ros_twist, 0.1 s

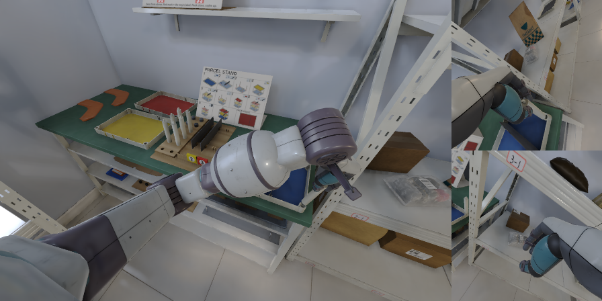R 589 -512 367, 1 1 -100, 100 0 1, 28, tips 21 34 153, 30 82 155, 6 82 155. L 605 -108 175, 13 12 -98, -69 72 0, 10, tips 21 -43 152, 34 -74 154, 8 -73 153. Base. Head 23 42. Camera 208 32 594, 69 29 -67, 39 -92 0

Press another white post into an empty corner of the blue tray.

right_twist: {linear: {x: 0.000, y: 0.000, z: 0.000}, angular: {x: 0.00, y: 0.00, z: 0.00}}
right_gripper: {position: 0.028}
right_thumb: {thumb_x: 0.000, thumb_y: 0.000, thumb_z: 0.000}
right_index: {index_x: 0.000, index_y: 0.000, index_z: 0.000}
right_middle: {middle_x: 0.000, middle_y: 0.000, middle_z: 0.000}
left_twist: {linear: {x: -0.001, y: 0.007, z: -0.037}, angular: {x: -0.08, y: -0.03, z: 0.00}}
left_gripper: {position: 0.000}
left_thumb: {thumb_x: 0.000, thumb_y: 0.000, thumb_z: 0.000}
left_index: {index_x: 0.000, index_y: 0.000, index_z: 0.000}
left_middle: {middle_x: 0.000, middle_y: 0.000, middle_z: 0.000}
cmd_vel: {linear: {x: 0.000, y: 0.000}, angular: {z: 0.00}}
head: {pan: 0.00, tilt: 0.00}
